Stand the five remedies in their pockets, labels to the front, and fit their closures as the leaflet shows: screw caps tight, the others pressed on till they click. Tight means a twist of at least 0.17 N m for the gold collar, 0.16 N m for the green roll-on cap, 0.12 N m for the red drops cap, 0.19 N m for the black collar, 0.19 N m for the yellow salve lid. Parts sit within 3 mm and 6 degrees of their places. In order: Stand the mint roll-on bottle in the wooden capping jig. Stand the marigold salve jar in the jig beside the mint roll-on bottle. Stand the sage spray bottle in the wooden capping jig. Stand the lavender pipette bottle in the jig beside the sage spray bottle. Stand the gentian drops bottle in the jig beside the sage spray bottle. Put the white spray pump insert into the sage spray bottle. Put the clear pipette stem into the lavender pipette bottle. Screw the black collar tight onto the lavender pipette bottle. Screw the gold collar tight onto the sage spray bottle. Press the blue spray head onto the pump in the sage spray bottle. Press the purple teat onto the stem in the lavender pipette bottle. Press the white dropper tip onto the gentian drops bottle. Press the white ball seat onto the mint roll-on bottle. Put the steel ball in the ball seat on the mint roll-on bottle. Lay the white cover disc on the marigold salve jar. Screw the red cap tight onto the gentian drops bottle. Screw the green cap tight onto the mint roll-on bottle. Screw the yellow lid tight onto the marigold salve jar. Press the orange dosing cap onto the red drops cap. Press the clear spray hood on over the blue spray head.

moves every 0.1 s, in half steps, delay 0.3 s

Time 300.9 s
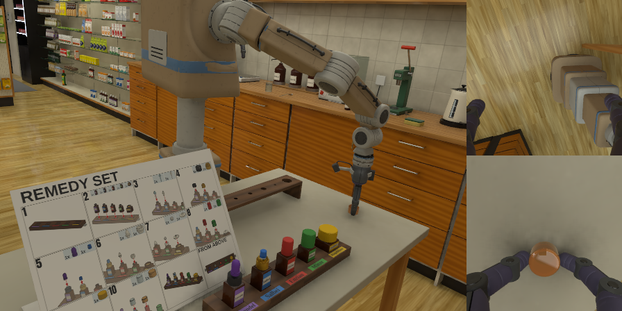C519 R604632522500600500533500594028t500478646i500522647e568527501 L503532694500600500548500412126t500575646i500426647e448446694

R478426475500498500500
R462418454500496500500
R450414435500496500500
R439426420500496502500
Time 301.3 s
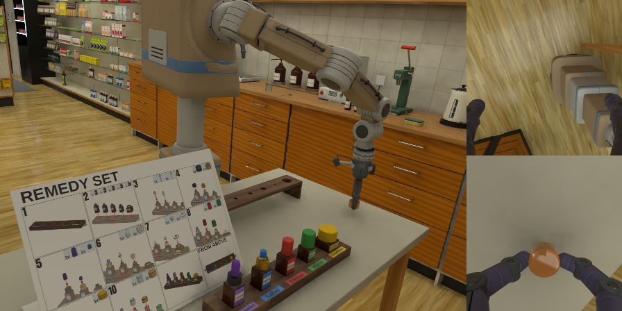C519 R603623520500600500533500594027t500478646i500521646e567520492 L503532694500600500548500412126t500575646i500426647e448446694

R430436410500494502500
R427450406500494502500
R426460403502494502500
R422470401502494502500
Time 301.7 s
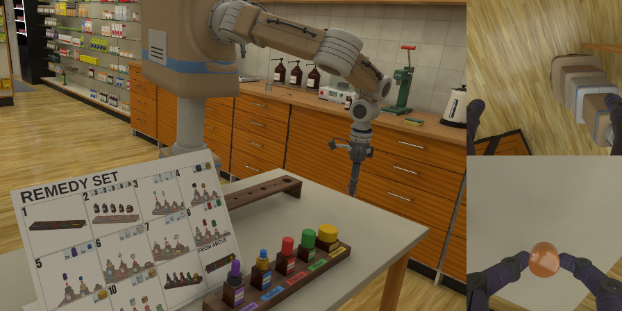C519 R592607505501600500530500595027t500478646i500521646e555509472 L503532694500600500548500412126t500575646i500426647e448446694

R422480401500494502500
R421488398500494502500e413464456
R424492401e417468467
R422496401500496500500e419466476
